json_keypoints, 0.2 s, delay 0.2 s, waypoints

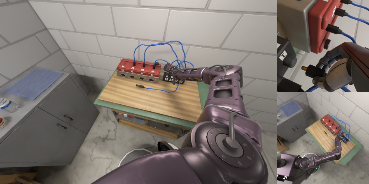R 579 -541 150, 47 -75 -47, 85 53 1, 15, tips 13 25 104, 20 52 106, 6 53 105, -9 36 47, -18 35 42. Base. Head -25 52. Camera 118 -36 645, 55 -26 -79, -43 -90 0
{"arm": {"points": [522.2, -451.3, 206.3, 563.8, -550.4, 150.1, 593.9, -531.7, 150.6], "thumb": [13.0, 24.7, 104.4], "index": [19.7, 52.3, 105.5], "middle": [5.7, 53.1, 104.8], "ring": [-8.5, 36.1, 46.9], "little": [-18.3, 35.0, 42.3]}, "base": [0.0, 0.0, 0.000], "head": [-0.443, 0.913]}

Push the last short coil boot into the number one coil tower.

{"arm": {"points": [522.5, -451.4, 206.8, 570.4, -546.6, 150.8, 588.0, -535.7, 151.0], "thumb": [11.7, 40.3, 100.2], "index": [18.6, 44.5, 103.2], "middle": [5.2, 45.1, 101.8], "ring": [-8.6, 36.3, 46.8], "little": [-17.6, 34.1, 43.2]}, "base": [-0.7, 0.1, 0.000]}
